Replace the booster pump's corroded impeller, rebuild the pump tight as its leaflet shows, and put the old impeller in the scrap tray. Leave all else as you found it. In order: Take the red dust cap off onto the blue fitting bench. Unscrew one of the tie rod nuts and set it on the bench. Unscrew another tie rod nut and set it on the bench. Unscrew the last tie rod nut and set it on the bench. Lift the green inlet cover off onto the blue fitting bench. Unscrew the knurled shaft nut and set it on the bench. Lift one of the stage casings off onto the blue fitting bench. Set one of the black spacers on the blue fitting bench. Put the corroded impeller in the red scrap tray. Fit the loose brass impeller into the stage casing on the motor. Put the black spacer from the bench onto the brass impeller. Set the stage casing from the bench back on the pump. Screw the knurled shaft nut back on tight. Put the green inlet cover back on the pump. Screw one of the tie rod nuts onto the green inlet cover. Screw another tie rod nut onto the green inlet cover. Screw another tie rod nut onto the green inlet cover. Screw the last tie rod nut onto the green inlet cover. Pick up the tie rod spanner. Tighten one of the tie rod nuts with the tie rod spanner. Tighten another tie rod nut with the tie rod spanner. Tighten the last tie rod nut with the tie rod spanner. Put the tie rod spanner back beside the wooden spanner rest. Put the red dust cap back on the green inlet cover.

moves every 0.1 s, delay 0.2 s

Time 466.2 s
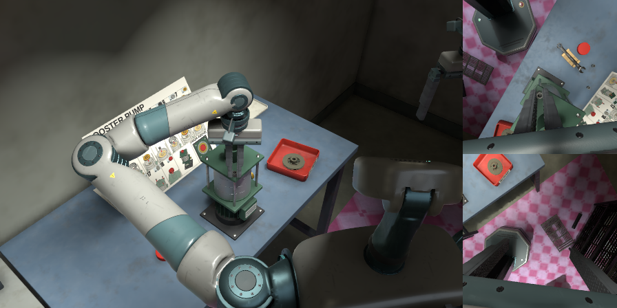C544 R635671464500600501599500515128e701630416 L501708445500600500403500522012e426671418

L500501499500548500500e500497499
L500501499500528500500
hold
hold
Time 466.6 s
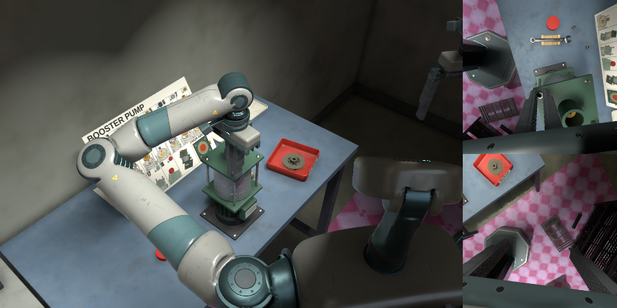C544 R635671464500600501599500515128e701630416 L501708445500600500440500580012e426672419

hold
hold
hold
L499501499501500500510
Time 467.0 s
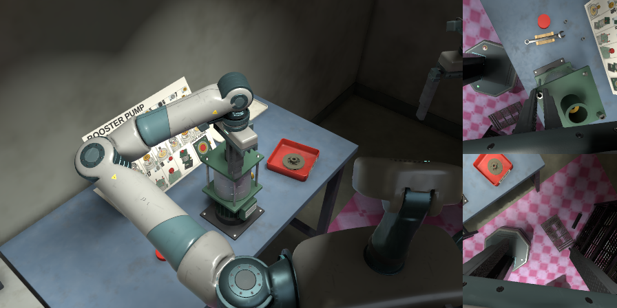C544 R635671464500600501599500515128e701630416 L501708445500600500444500583012e426672419

L499501499501500500509
hold
L500501499500500500500
L501501499500496500500e500495499
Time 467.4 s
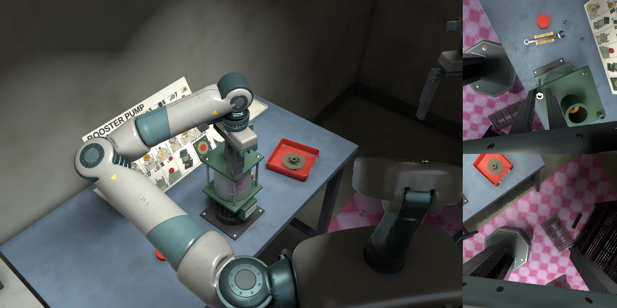C544 R635671464500600501599500515128e701630416 L500708445500600501444500583021e426672418

L501501499500476500500e498480493
L500500499500453500500
L500500499500434500500e494474488
L500500499500424499500
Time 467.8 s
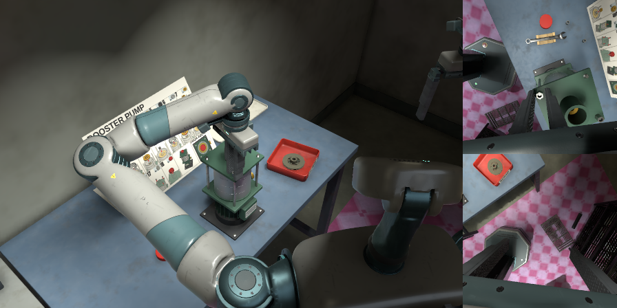C544 R635671464500600501599500515128e701630416 L501708445500600501425499566021e426668417

L500501500500420499500
L500501499500418499500e497482491
L500501499500418499500
L499500499500417499500e498480490
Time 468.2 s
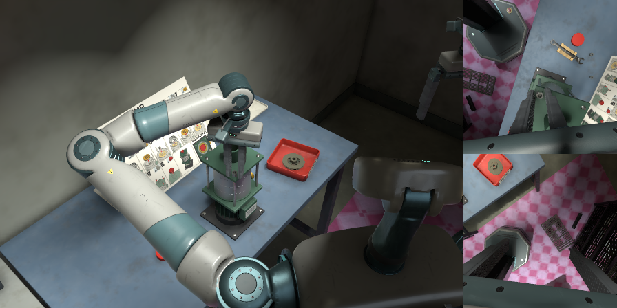C544 R635671464500600501599500515128e701630416 L501708445500600500400500501021e425662414

L500500499500418499500
L500500499500417499500
L500500499500418499500e501481492
L500501499500418500500
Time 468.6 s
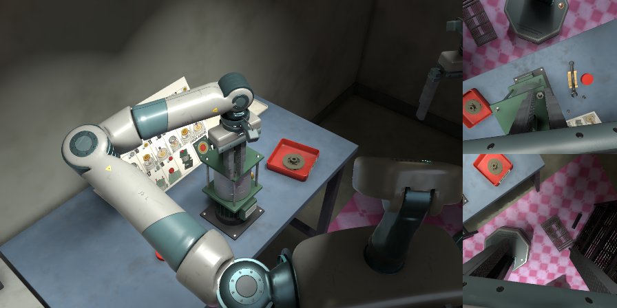C544 R635671464500600501599500515128e701630416 L501708445500600500443500418021e424657412

L500501499500418500500
L500501499500417500500e501481492
L500500499501417499500
L500500499501417499500
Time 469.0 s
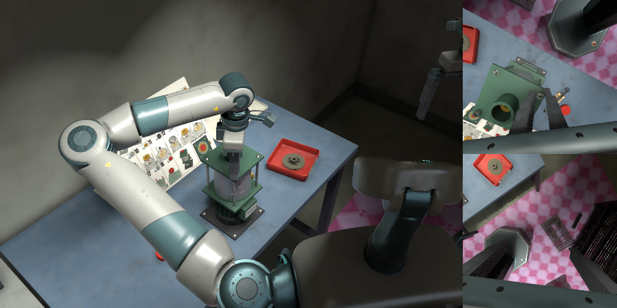C544 R635671464500600501599500515128e701630416 L501709445500600500513500401021e425651410

L500500498501418499500e502480490
L500500499500417499500
L500501499500415499500
L500500499500414499500e505479491
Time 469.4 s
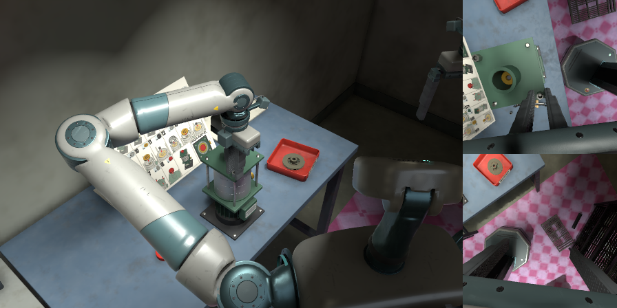C544 R635671464500600501599500515128e701630416 L501708445500600500589500455021e425646407

L500501499500414500500
L500500499500414500500e507476491
L500500499500416500500
L499500499500423500500e504485493
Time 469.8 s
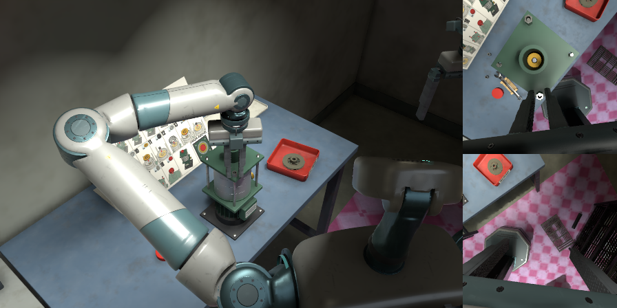C544 R635671464500600501599500515128e701630416 L501708445500600500591500541021e426639404

L499501499500436499479
L499501499500458500500
L500501499500477500500
hold
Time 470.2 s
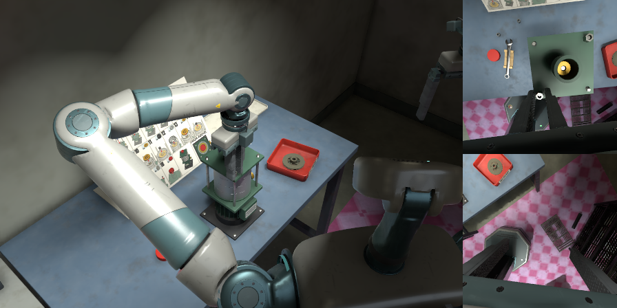C544 R635671464500600501599500515128e701630416 L500708445500600500551500586021e427636402

hold
hold
hold
hold
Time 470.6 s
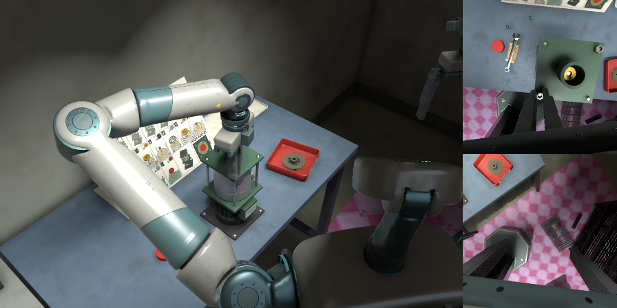C544 R635671464500600501599500515128e701630416 L500708445500600500544500590012e428635402

L500500499501507500500
L500500499501530500500
L500500499500554500500
L500500499500572500500e495518508
L500500499500581500500
L500500499500584500500
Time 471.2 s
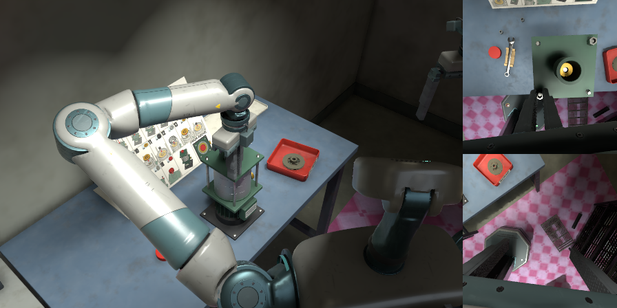C544 R635671464500600501599500515128e701630416 L500708445500600500570500572012e427639404

L500500499500586500500e496520509
L500500499500585500500
L500500499500584500500
L500500499500583500500e498518508
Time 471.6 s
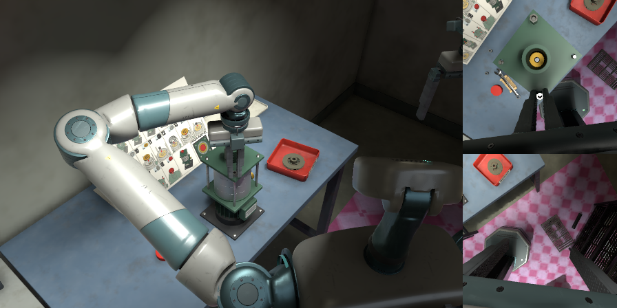C544 R635671464500600501599500515128e701630416 L501709445500600500598500482012e425645406

L500500499500583500500
L500500499500582500500
L500500499500582500500e499517508
L500500499500582501500
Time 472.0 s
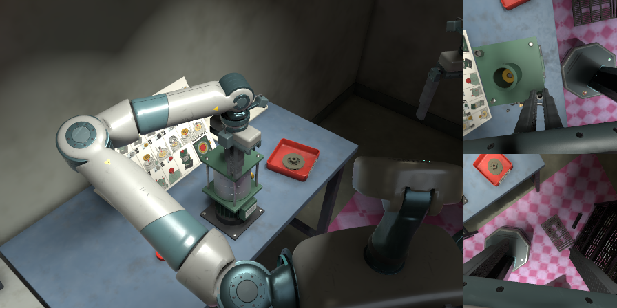C544 R635671464500600501599500515128e701630416 L501709445500600500559500420012e424651409

L500500500501582501500
L499500500501583501500e500516507
L499500500500583501500
L499500500500583501500
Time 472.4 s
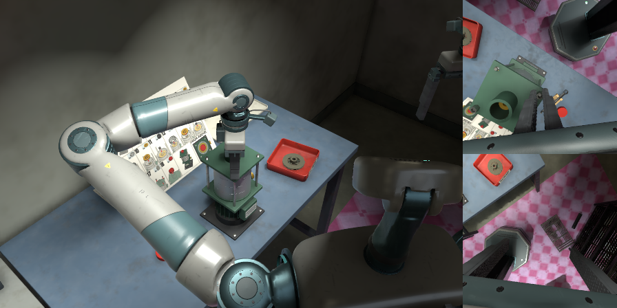C544 R635671464500600501599500515128e701630416 L501709445500600500479500402012e424656411

L500500500500582501500e501516508
L500500500501582500500
L500500500501582500500
L500500500501582500500e502516507
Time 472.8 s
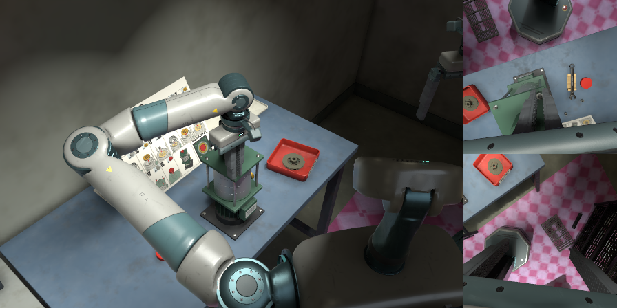C544 R635671464500600501599500515128e701630416 L501709445500600500412500452012e424661414

L500500500501582501500
L500500500501579501500e501507504
L500500500501572501500e501499501
L500500500501558500500
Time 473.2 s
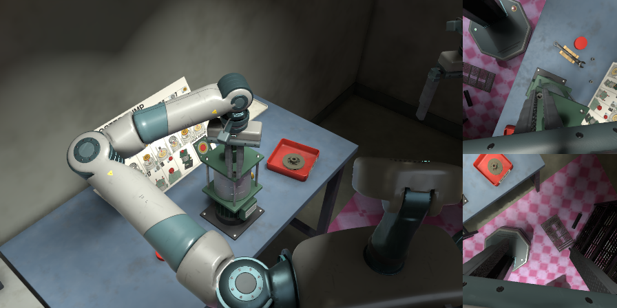C544 R635671464500600501599500515128e701630416 L501709445500600500410500544012e425666416

L500500500501538500500
hold
hold
hold
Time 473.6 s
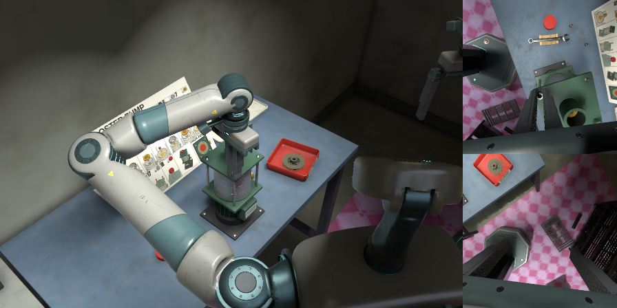C544 R635671464500600501599500515128e701630416 L500709445500600500443500582012e425666416

hold
hold
L500500500500500500510
L500500500500499500509
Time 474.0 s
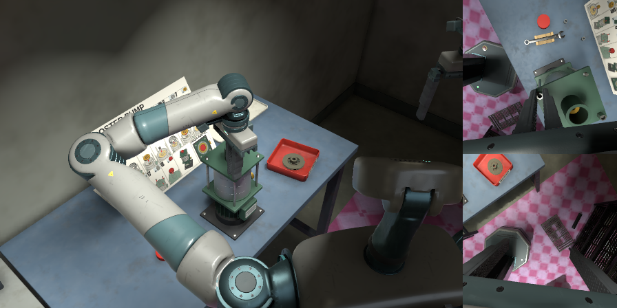C544 R635671464500600501599500515128e701630416 L500709445500600500445500583012e425666416

hold
hold
L500501499501489500500
L500501499501467500500e499491496
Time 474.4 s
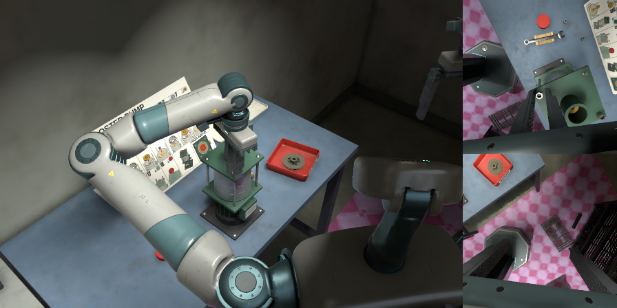C544 R635671464500600501599500515128e701630416 L500709445500600500444500583021e425666416

L500501499500445500500
L500501498500429500500
L500500499500422499500e498482492
L500500499500419499500
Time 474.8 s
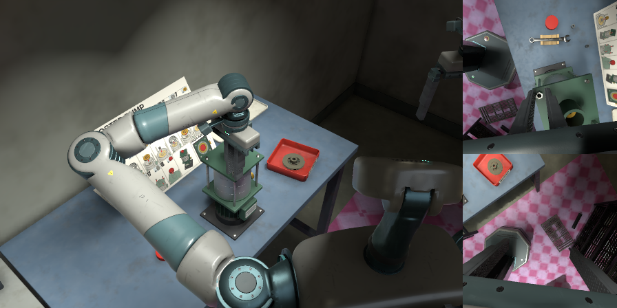C544 R635671464500600501599500515128e701630416 L501709445500600500420500560021e425663415

L500500499500418499500
L500501499500418499500e499481491
L500501499500417499500
L500500499500417500500
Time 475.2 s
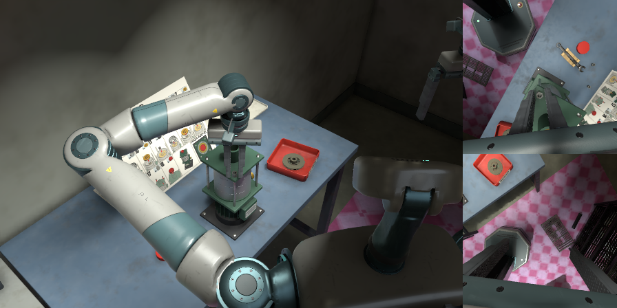C544 R635671464500600501599500515128e701630416 L500709445500600500404500471021e424658413

L500500499500417500500e501480492
L500500499500418500500
L500500499501418499500
L500500499501418499500e501482491
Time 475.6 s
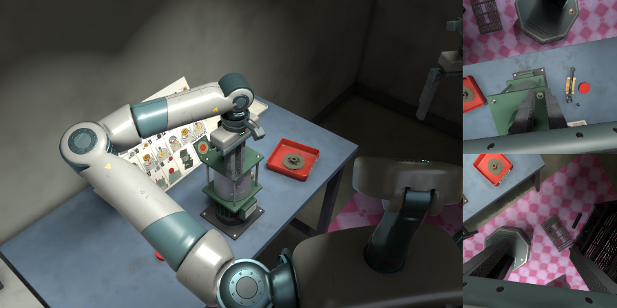C544 R635671464500600501599500515128e701630416 L500709445500600500459500409021e425652410

L500501498501418499500
L500501499500418499500e502480491
L500501499500418499500
L500500499500417499500
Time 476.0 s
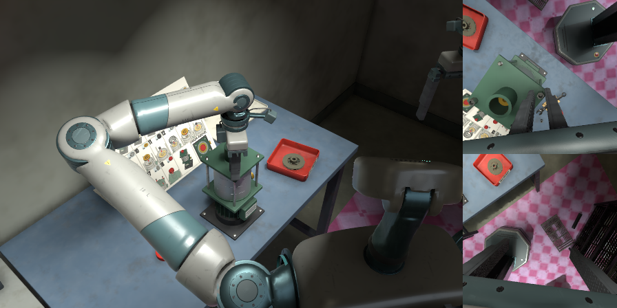C544 R635671464500600501599500515128e701630416 L500709445500600501532501405021e425647408

L500500499500415499500e505479491
L500500499500414500500
L500500499500414500500
L500500499500414500500e507477491
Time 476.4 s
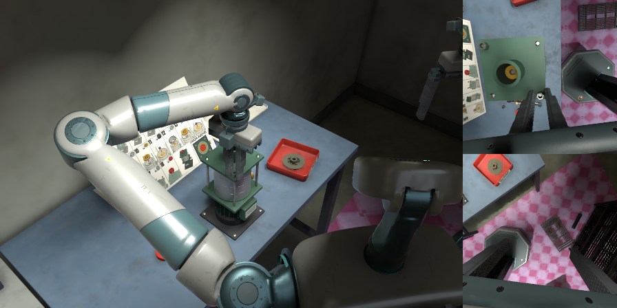C544 R635671464500600501599500515128e701630416 L501709445500600500593500463021e426641405

L500500499500414500500
L500501499501419500500
L500501498500427500479e507479491
L500501499500445500500
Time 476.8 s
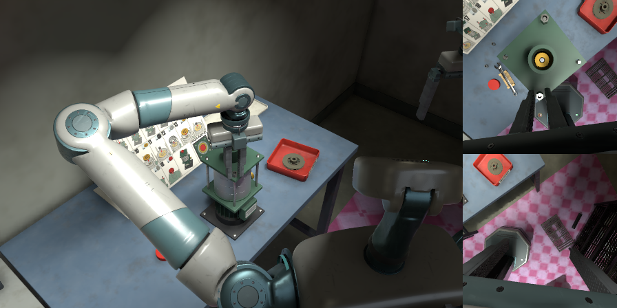C544 R635671464500600501599500515128e701630416 L501709445500600500587500549021e428635402

L500500499500466500500
L500500500500483500500
hold
L500500500501513500500
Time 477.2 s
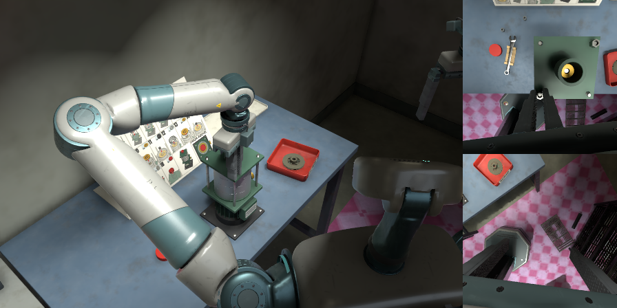C544 R635671464500600501599500515128e701630416 L500709445500600500546500589012e429631401

L500500500501540500500
L500500500500563500500e493518507
L500500500500578500500
L500500500500583500500
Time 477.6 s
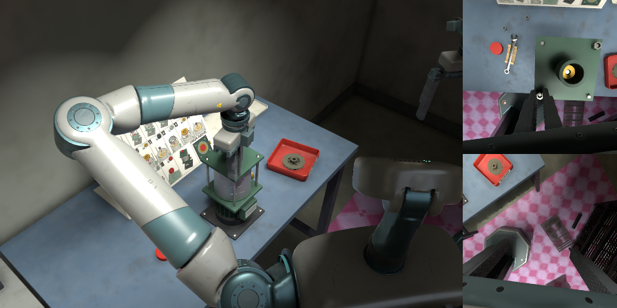C544 R635671464500600501599500515128e701630416 L501709445500600500568500573012e428633402

L500500500501586500500e493521508
L500500499501587500500
L500500499501587500500
L500500499500586500500e496520509
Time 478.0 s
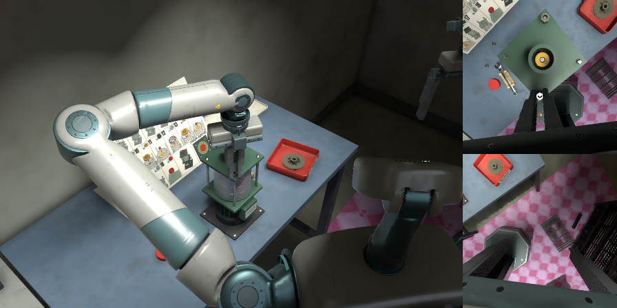C544 R635671464500600501599500515128e701630416 L501709445500600500600500507012e426640404

L500500500500585500500
L500500500500584500500
L500500500500583500500e498518508
L500500500501582500500
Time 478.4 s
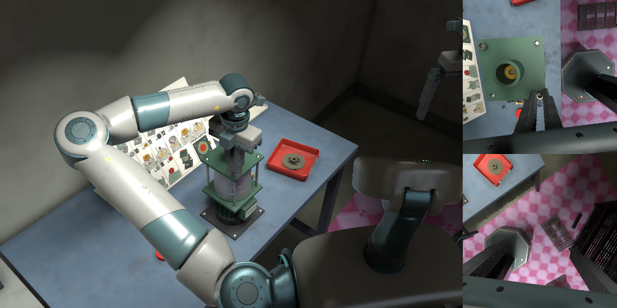C544 R635671464500600501599500515128e701630416 L501709445500600500568500427012e425646407

L500500500501582500500
L500500500501582500500e499518508
L500500500501582501500
L500500500501582501500e499515507
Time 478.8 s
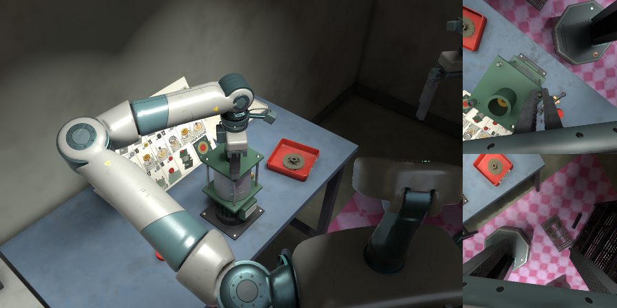C544 R635671464500600501599500515128e701630416 L501709445500600500489500401012e424652410

L500500500501583501500
L500500500501583501500
L500500500501583500500e501516507
L500500500500582500500
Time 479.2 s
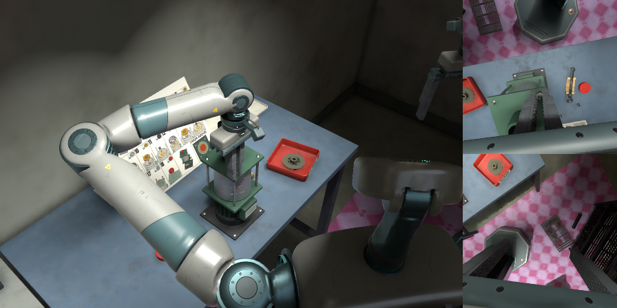C544 R635671464500600501599500515128e701630416 L501709445500600500412500452012e424657412

L500500500500582501500
L500500500500581501500e502515508
L500500500501576501500
L500500500501567500500
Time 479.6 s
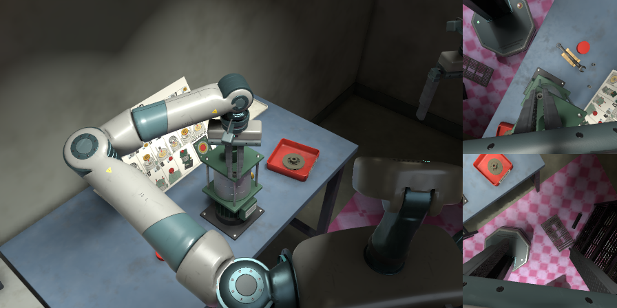C544 R635671464500600501599500515128e701630416 L501709445500600500403500525012e424663414

L500500500501548500500
hold
hold
hold
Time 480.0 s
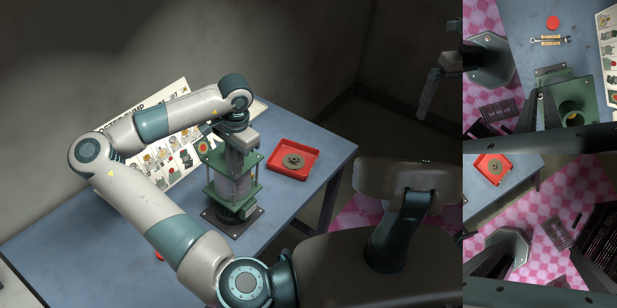C544 R635671464500600501599500515128e701630416 L501709445500600500439500579012e425666416

hold
hold
L500500500501500500510
L500500500501500500509
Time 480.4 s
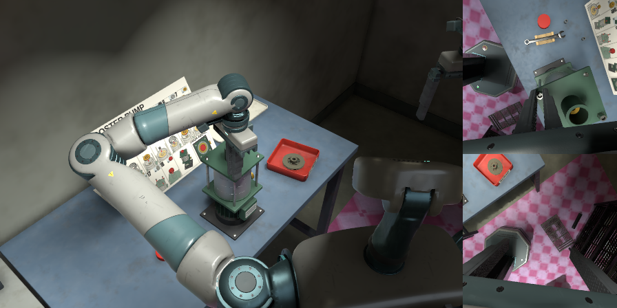C544 R635671464500600501599500515128e701630416 L501709445500600500444500583012e425667416

L500501499500497500500
L500501498500478500500e501492498
L500501499500455500500
L500500499500435500500
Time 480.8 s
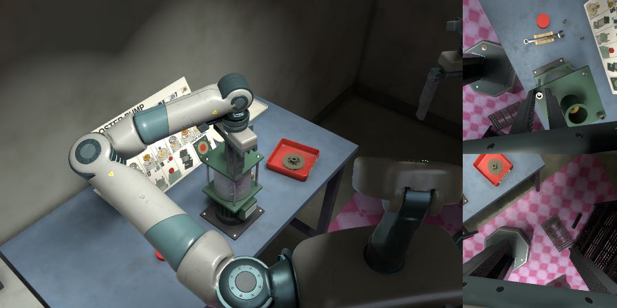C544 R635671464500600501599500515128e701630416 L501709445500600500443500582021e425666416

L500500499500424500500e498483493
L500500499500420499500
L500501499500419499500e498481491
L500501499500418499500
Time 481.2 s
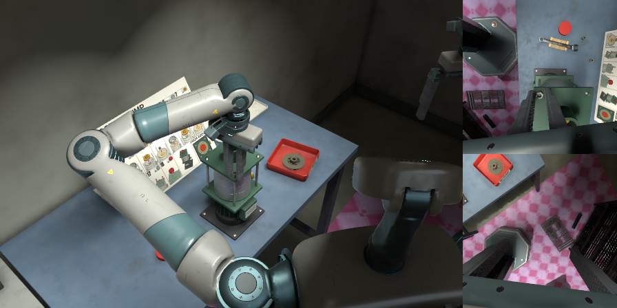C544 R635671464500600501599500515128e701630416 L501709445500600500403500523021e425662414

L500501499500418499500
L500500499500418499500e501481492
L500500499500418500500
L500500499500417500500
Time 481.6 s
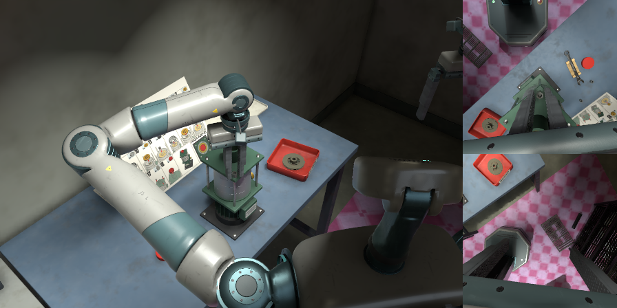C544 R635671464500600501599500515128e701630416 L501709445500600500413500451021e424657412

L500500498500417500500e501481492
L500501499501417499500
L500500499501418499500e501480490
L500501499501418499500
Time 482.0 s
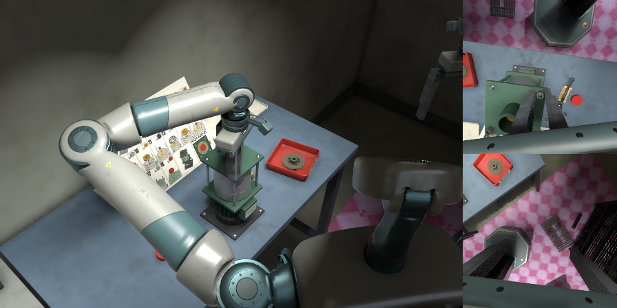C544 R635671464500600501599500515128e701630416 L501709445500600500480500402021e425651409

L500500499500418499500
L500500499500417499500e503480491
L500500499500416499500
L500500499500415500500
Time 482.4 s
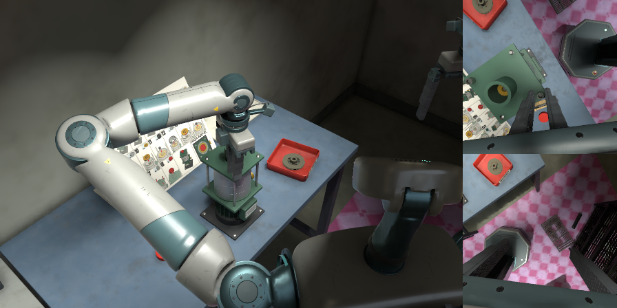C544 R635671464500600501599500515128e701630416 L501709445500600500560500420021e425646407

L500500499500415500500e505478491
L500501499500414500500
L500501499500414500500e507476490
L500501499500415500500
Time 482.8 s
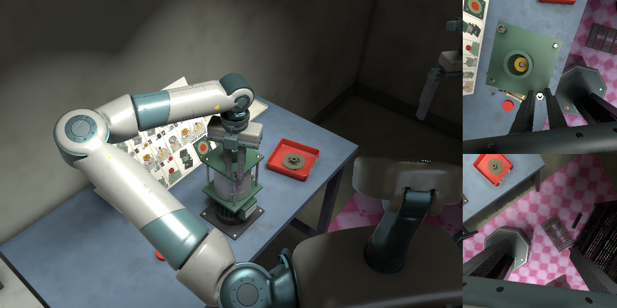C544 R635671464500600501599500515128e701630416 L501709445500600500600500507021e427639404

L500500499501423500500
L500500499501435500479
L500500499501456500500
L500500499501475499500
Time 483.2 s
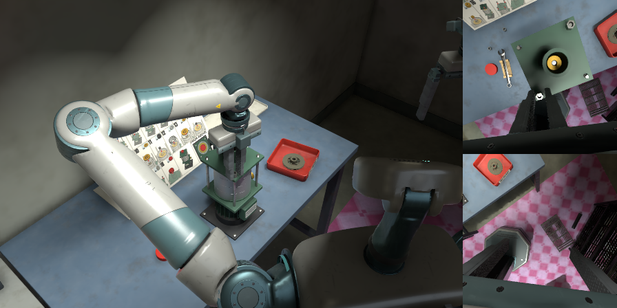C544 R635671464500600501599500515128e701630416 L500709445500600500563500578013e428633402

hold
L500500499500502500500e500498499
L500500499500526500500e498504502
L501500499500551500500
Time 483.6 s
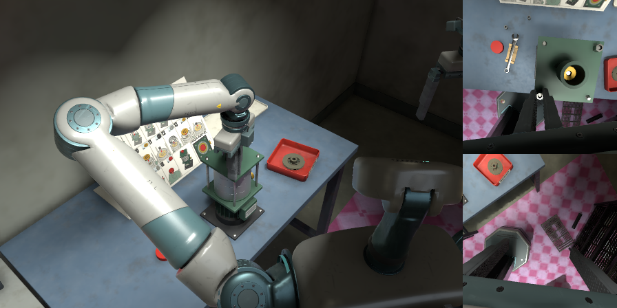C544 R635671464500600501599500515128e701630416 L500709445500600500545500589012e429632401

L501500499500571500500
L500500499500581500500e493521509
L500500499500585500500
L500500499500586500500
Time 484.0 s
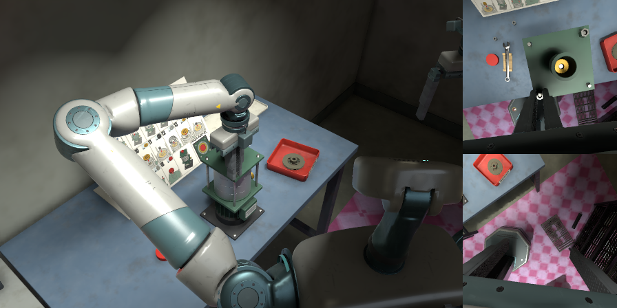C544 R635671464500600501599500515128e701630416 L500709445500600500587500549012e427636403

L500500499500586500500e495521509
L500500499500586501500
L500500499500585501500
L500500499501584501500e497519508
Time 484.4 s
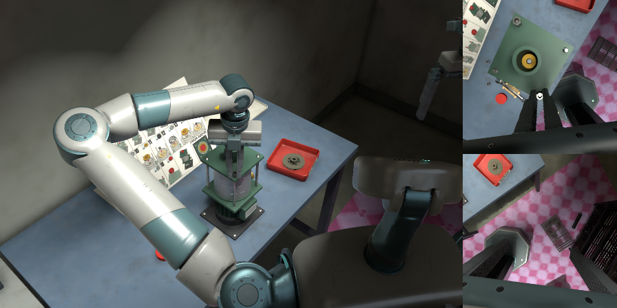C544 R635671464500600501599500515128e701630416 L501709445500600500596500473012e426643406

L500500499500583500500
L500500499500582500500e498517507
L500500499500582500500
L500500500500582501500e499516508
